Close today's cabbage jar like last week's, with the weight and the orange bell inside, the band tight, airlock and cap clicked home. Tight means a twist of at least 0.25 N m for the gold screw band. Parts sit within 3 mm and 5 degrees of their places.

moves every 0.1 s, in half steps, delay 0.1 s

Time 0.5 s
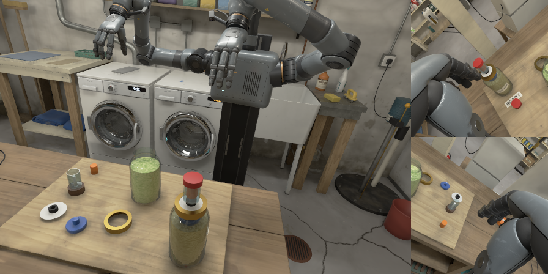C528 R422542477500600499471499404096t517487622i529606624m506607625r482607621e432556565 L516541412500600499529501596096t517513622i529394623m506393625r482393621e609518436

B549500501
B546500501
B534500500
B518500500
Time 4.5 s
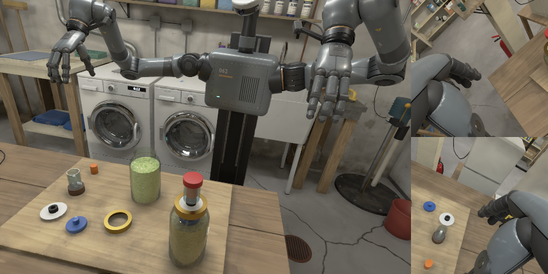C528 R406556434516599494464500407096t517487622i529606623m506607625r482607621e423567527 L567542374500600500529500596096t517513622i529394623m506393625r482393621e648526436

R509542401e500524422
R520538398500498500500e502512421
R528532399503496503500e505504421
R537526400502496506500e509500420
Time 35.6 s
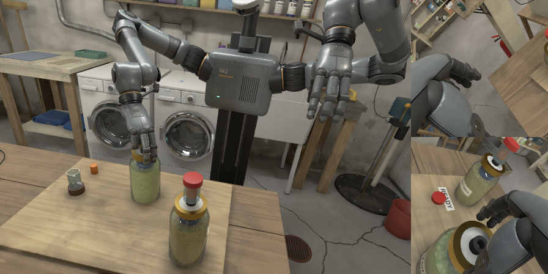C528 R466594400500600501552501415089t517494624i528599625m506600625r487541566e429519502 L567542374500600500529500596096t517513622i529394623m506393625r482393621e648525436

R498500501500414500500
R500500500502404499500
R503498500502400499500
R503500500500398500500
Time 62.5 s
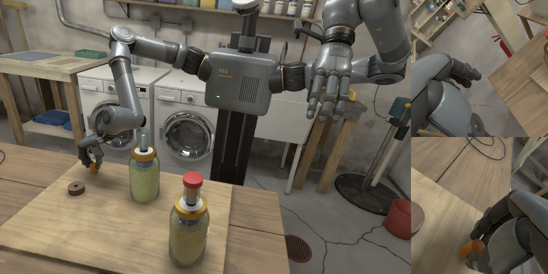C528 R414626424500600500404500529017t517528623i525561624m506562624r487540563e426531494 L567542374500600500529500596096t517513622i529394623m506393625r482393621e648525436

R534420485500494500500
R545412479500494500500r500500497
R548408476500496500500e512466498
R548408476501496502500t501513497m500493497r500501497e513464494
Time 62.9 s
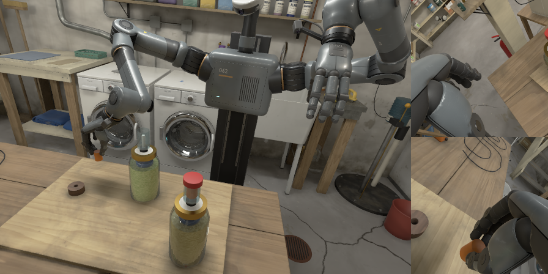C528 R423607420500600499403500525017t517528623i525561624m506562625r487540560e428525496 L567542374500600500529500596096t517513622i529394623m506393625r482393621e648525436

R551410476503494500500e514468491
R551412476502494499500e515472490
R552412475500494500500r500501498e519470485
R554414474500494500500
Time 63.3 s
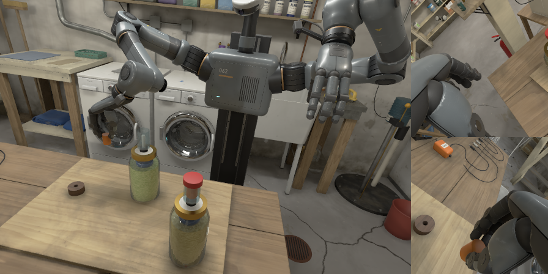C528 R434587415499600500402499521017t516528623i525561624m506562624r487541558e431518494 L567542374500600500529500596096t517513622i529394623m506393625r482393621e648525436

R558414473
R561420470502496499500
R567424468502494499500
R573442466500494500500e541468458
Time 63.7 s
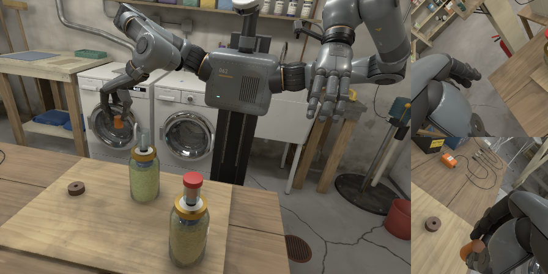C528 R448569409500600500401500517017t516528623i525561624m506562624r487542556e437512488 L567542374500600500529500596096t517513622i529394623m506393625r482393621e648525436

R582464461500494500500e554460453
R574490465500494500500e550470454
R554512474500496500500
R528518487500498500500
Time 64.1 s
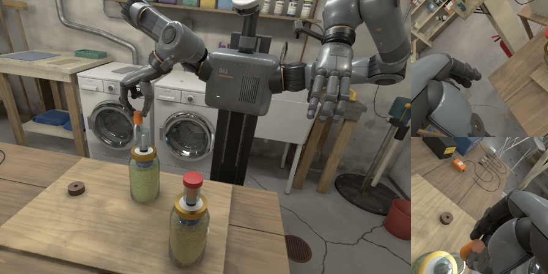C528 R463566402499600501401499513017t516528623i525561624m506562624r487542556e446506478 L568542374500600500529500596096t517513622i529394623m506393625r482393621e648525436

R507510496
hold
hold
hold
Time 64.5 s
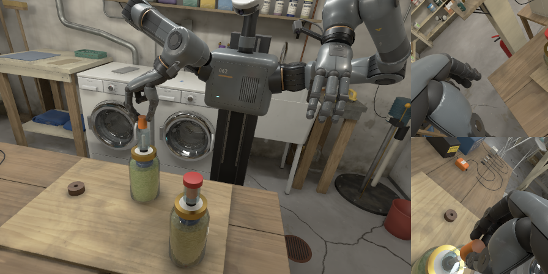C528 R464567401499600500401499513017t516528623i525561624m506562624r487542556e447506477 L567542374500600500529500596096t517513622i529394623m506393625r482393621e648525436

hold
R502510499501500502500
R503518500501500504500
R503524500
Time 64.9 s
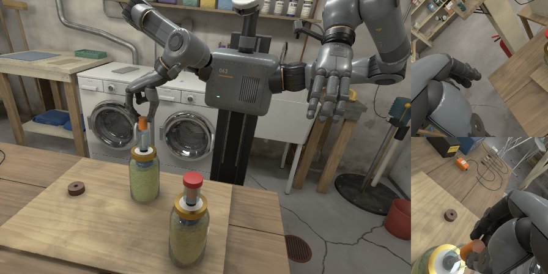C528 R464569401498600501401498512017t516528623i525561624m506562624r487542556e447507476 L567542374500600500529500596096t517513622i529394623m506393625r482393621e648525436

R500526500
R500522500
R500518500
R500512500
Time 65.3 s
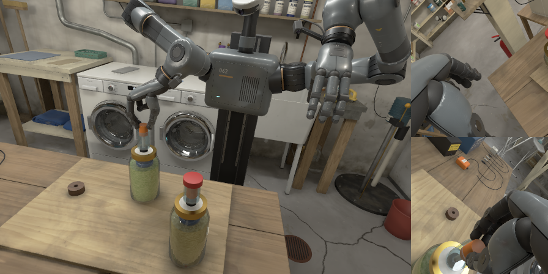C528 R465574401497600501401497512017t516528623i525561624m506562624r487542556e447509475 L567542374500600500529500596096t517513622i529394623m506393625r482393621e648525436

hold
R501502502
hold
hold
R498500501t501510498i500495499m500495498r500501500
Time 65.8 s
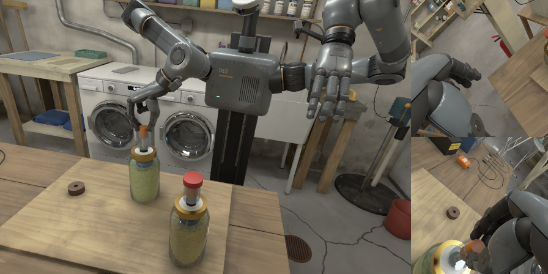C528 R465575401497600501401497512017t516528623i525561624m506562624r486542556e447509475 L567542374500600500529500596096t517513622i529394623m506393625r482393621e648525436

Rt500503499i500498499m500498499r500501500
R498500501t500499500i500501500m500501500r500499500
Rt500499500i500502500r500499500
Rt500499500i500502500m500502500
Rt500498500i500503500m500503500
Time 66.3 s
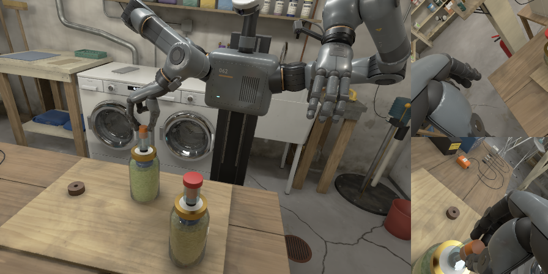C528 R464575401497600501401497512021t516526624i525562625m506564625r487542556e447509475 L567542374500600500529500596096t517513622i529394623m506393625r482393621e648525436

Rt500495500i501507500m500507500r500500502
R500496500t500490500i501513500m500512500r500499505
R500476500t501486500i502517500m500516500r500499507
R500456497t501483500i502518500m500517500r500498506e508482509
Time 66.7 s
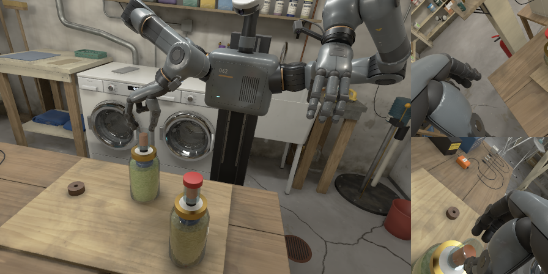C528 R464573401497600501401497512042t516517624i526575625m506575625r487541561e447508475 L567542374500600500529500596096t517513622i529394623m506393625r482393621e648525436

R504452489t500482500i502518500m500518500r500499505e520474502
R510462474t500487500i501514500m500514500e532474489
R521490447e543492462
R534520425r500501501e553516438
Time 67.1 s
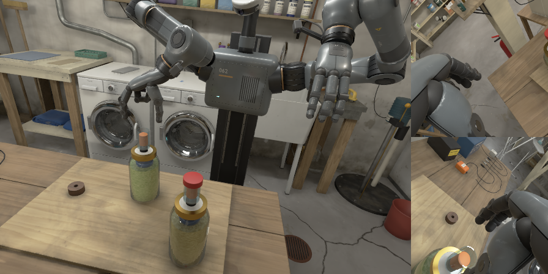C528 R466565397497600501401497513077t517500624i528593625m506593625r487540566e451504475 L567541374500600500529500596096t517513622i529394623m506393625r482393621e648525436

R543548423499500498500e553532433
R546564433r500500501e548540439
R549576449e545544445
R549582462e542546450
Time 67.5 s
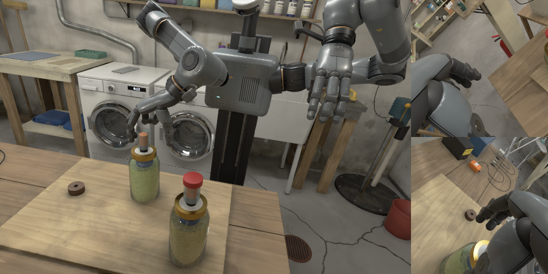C528 R477579380498600501401498513080t517498624i528594625m506595625r487540567e465513458 L567542373500600500529500596096t517513622i529394623m506393625r482393621e648525436

R550584472499498498500e540546457
R551588476
R553588482
R554588490
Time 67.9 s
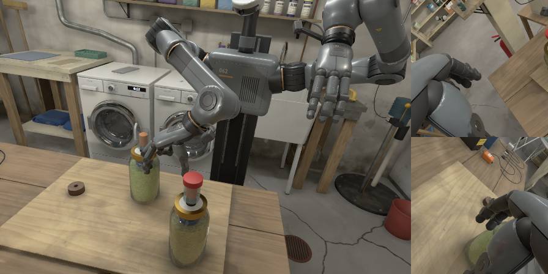C528 R488597375499600501401499512080t517498624i528594625m506595625r487540567e474524449 L567542374500600500529500596096t517513622i529394623m506393625r482393621e648525436

R554590497499500498500
R555586501e540548480
R555584507499500498500e540546483
R552578509e538544487
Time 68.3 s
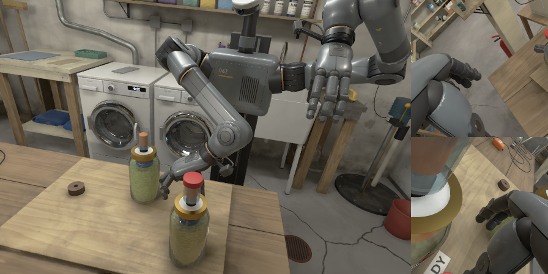C528 R500617375499600501401499512080t517498624i528594625m506595625r487540567e483535444 L567542374500600500529500596096t517513622i529394623m506393625r482393621e648525436

R542558510
R530540509499500498500
R514520504
R504506502
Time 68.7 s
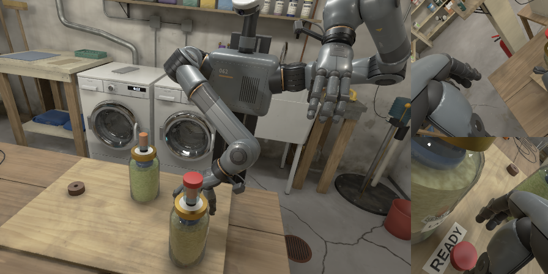C528 R507627376500600500401500512080t517498624i528594625m506595625r487540567e487541443 L567542374500600500529500596096t517513622i529394623m506393625r482393621e648526436

hold
hold
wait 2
R500514500t500505500i499494500m500495500
R500530500t500511500i499489500m500489500
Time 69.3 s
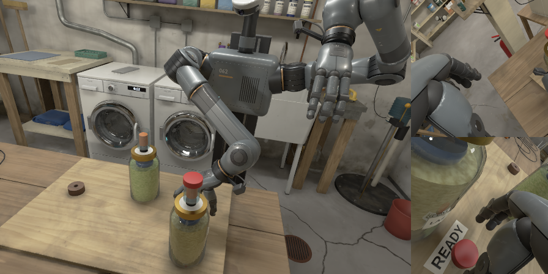C528 R507628376500600500401500512078t517499624i528593625m506594625r487540567e488542442 L567542374500600500529500596096t517513622i529394623m506393625r482393621e648526436

R498532501t500511500i499488500m500488500
R498526501t500511500i499488500m500488500
R500516500t500510500i499488500m500488500
R500508500t500510500i499488500m500488500
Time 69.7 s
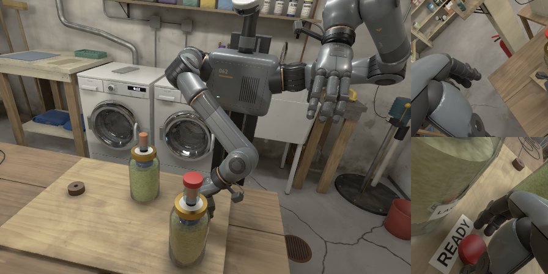C528 R507633376500600500401500512049t517513624i526578625m506579625r487540567e488546442 L567542374500600500529500596096t517513622i529394623m506393625r482393621e648526436

Rt500509500i500495500m500489500
Rt500509500i500495500m500495500
Rt500504499m500498499
Rt501518496i499490498m500492497r500500497
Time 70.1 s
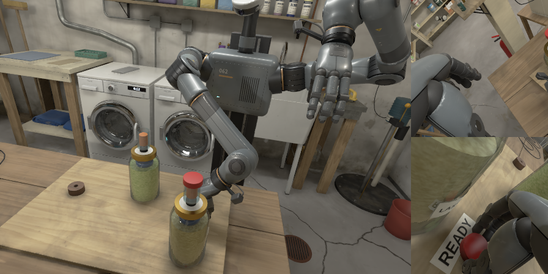C528 R507634376500600500401500512037t517518624i526572625m506572625r487540567e489546442 L567542374500600500529500596096t517513622i529394623m506393625r482393621e648526436

R498496501t503530491i499484496m500485494
R497476503t504534489i499482494m500483493r500500497
R491452505t504535488i498479494m500480493r500500497
R480426511t504535488r500500497e468442508
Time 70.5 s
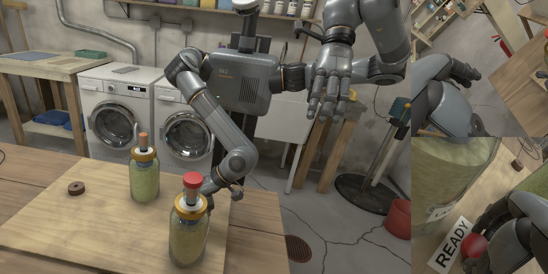C528 R506630376500600500401500512034t517520623i526570625m506571624r487540564e488545442 L567542373500600500529500596096t517513622i529394623m506393625r482393621e648526436

R471408519r500500497e459424516
R468400521r500500497e454426523
R468400518e459432526
R468402518t504533489i498481494m500483493r500501497
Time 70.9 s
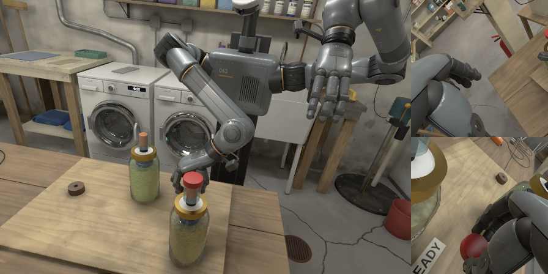C528 R499607381500600499401500512034t516520624i526570625m506570625r487540560e477526447 L567542374500600500529500596096t517513622i529394623m506393625r482393621e648525436

R468402518t504531490i499483495m500484494
R467402520t503529491
R463402521t503529492i499484496m500485495r500501499
R456406526e468448542
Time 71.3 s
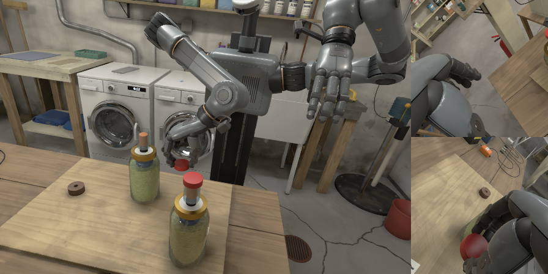C528 R492586385500600499401500512034t516519623i526570625m506570625r487541557e468514455 L567542374500600500529500596096t517513622i529394623m506393625r482393621e648525436

R452414529t504530491i499483495m500484494r500501499e466452546
R441428536r500501499e455462553
R428444541e446472557
R417472547e440484560
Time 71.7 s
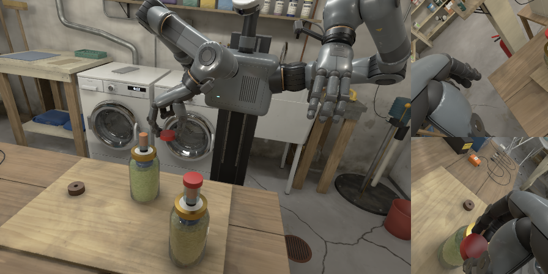C528 R479570393500600499401500512034t517519623i526570625m506570625r486543556e458505467 L567542374500600500529500596096t517513622i529394623m506393625r482393621e648525436

R419500546t504532490i499482495
R437514537m500483494
R458516524
R482510512
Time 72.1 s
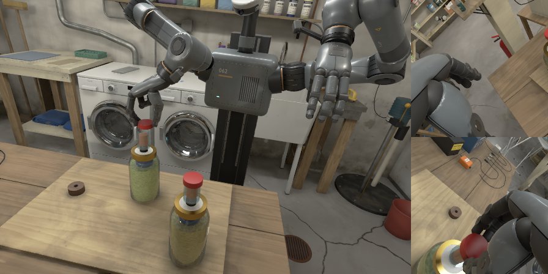C528 R465571401500600500401500512034t517520623i526570625m506570625r486543556e448506477 L567542374500600500529500596096t517513622i529394623m506393625r482393621e648525436

hold
hold
R500500500t503531491i499483495m500484494
R500502500
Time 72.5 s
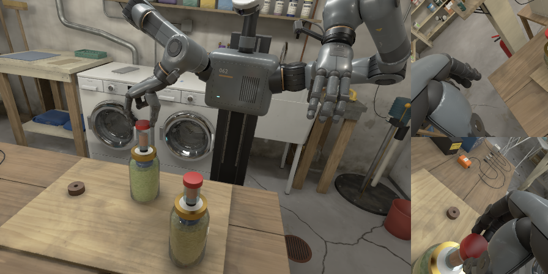C528 R464572401500600500401500512034t517519623i526570625m506570625r486543556e447506477 L567542374500600500529500596096t517513622i529394623m506393625r482393621e648525436

R500510500500500503500
R501516502498500504500
R501518502
R500516500498500501500
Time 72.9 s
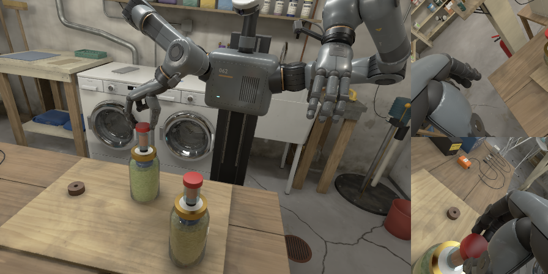C528 R464574402498600499401498512034t517519623i526570625m506570625r486543556e447506476 L567542374500600500529500596096t517513622i529394623m506393625r482393621e648525436

R500512500
R500510500
R500510500
R500512500
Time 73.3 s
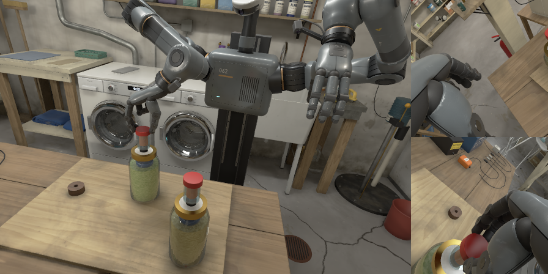C528 R464577401498600499401498512034t516520623i526570625m506570625r486543556e447508476 L567542374500600500529500596096t517513622i529394623m506393625r482393621e648525436

R500516500
R500522500
R498526501
R500526500t504533490i499482495m500483494
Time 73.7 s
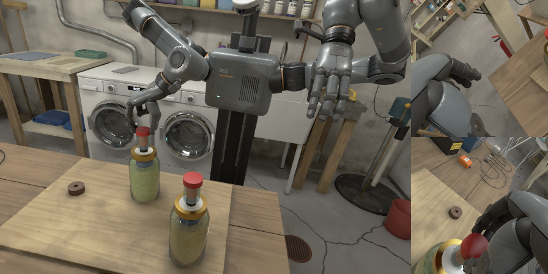C528 R464577402497600498401498512034t516519623i526569625m506570624r486543556e447508475 L567541374500600500529500596096t517513622i529394623m506393625r482393621e648525436

R500526500t504535489i498481495m500483494
Rt504536488i498481494m500482493
R500516500
R500510500e503496500
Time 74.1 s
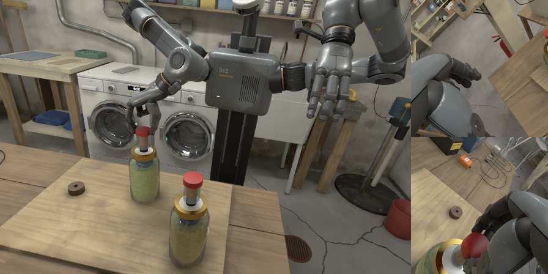C528 R464578402497600498401498512034t516520623i526569625m506570624r486543556e447508475 L567542374500600500529500596096t517513622i529394623m506393625r482393621e648525436

R499510498
R500510500
hold
hold
R500504500t504535489m500483494
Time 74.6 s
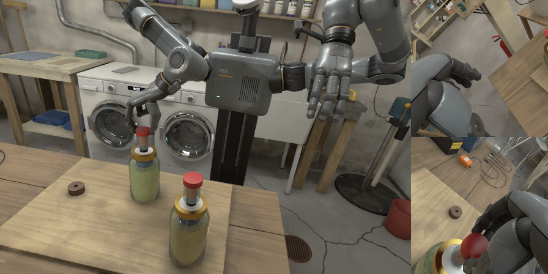C528 R464578401498600498401498512034t516519623i526569625m506570624r486543556e447507475 L567542374500600500529500596096t517513622i529394623m506393625r482393621e648525436

R500498500
R500498500
Rt504533490i499483495
Rt504532490m500484494
Rt503531491i499484496
Rt502524494i499488497m500488496
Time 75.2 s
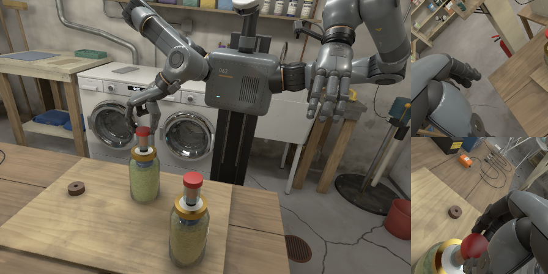C528 R464577401498600499401498512035t516519624i526570625m506570625r486543556e447507476 L567542374500600500529500596096t517513622i529394623m506393625r482393621e648525436

Rt501508499i500496499m500496499
R500502500t500499500i500501500m500501500
Rt500499500i500501500m500501500
Rt500499500i500502500m500502500
Rt500498500i500502500m500502500
R500498500t500496500i501506500m500505500r500499502
R500478500t500492500i501510500m500511500r500499505
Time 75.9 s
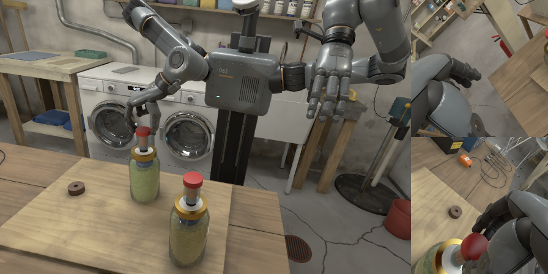C528 R464577401498600499401498512042t516515624i526574625m506574625r486542556e447507476 L567542374500600500529500596096t517513622i529394623m506393625r482393621e648525436

R500456503t501489500i501514500m500514500r500498507
R497450515r500498506
R494452531t500496500r500499505
R492458556t500499500r500500504
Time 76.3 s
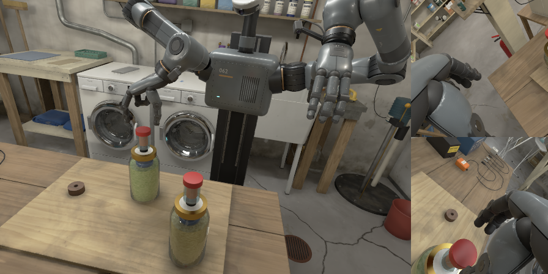C528 R464568405498600499401498512066t517505624i527587625m506587625r487540564e446504480 L567542374500600500529500596096t517513622i529394623m506393625r482393621e648525436

R487466573e474484566
R488476564
R494486546
R498494523
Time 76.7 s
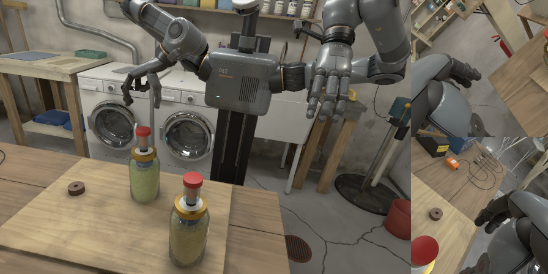C528 R462562417498600498401498512066t517505624i527587625m506588625r487540567e442502491 L567541374500600500529500596096t517513622i529394623m506393625r482393621e648525436

hold
hold
hold
hold
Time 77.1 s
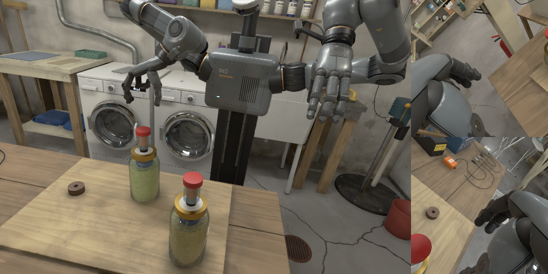C528 R462562419498600499401498512066t517505624i527587625m506588625r487540567e440503493 L567542373500600500529500596096t517513622i529394623m506393625r482393621e648525436

R498500501
hold
hold
hold
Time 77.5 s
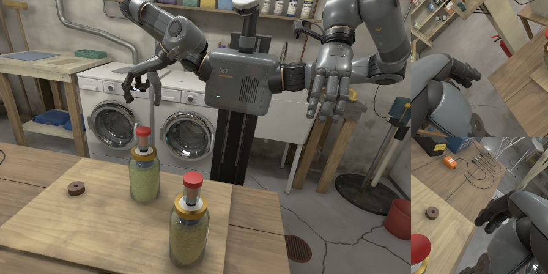C528 R461562419498600499401498512066t517505624i527587625m506588625r487540567e440503493 L567542374500600500529500596096t517513622i529394623m506393625r482393621e648525436

hold
hold
hold
hold
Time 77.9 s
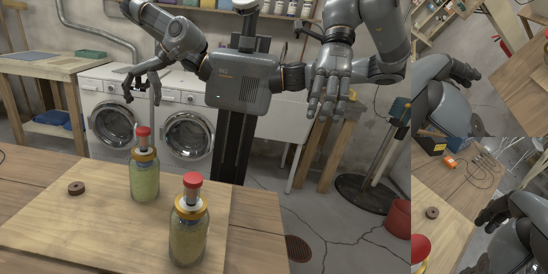C528 R461562419498600499401498512066t517505624i527587625m506588625r487540567e440503493 L567542374500600500529500596096t517513622i529394623m506393625r482393621e648525436

done
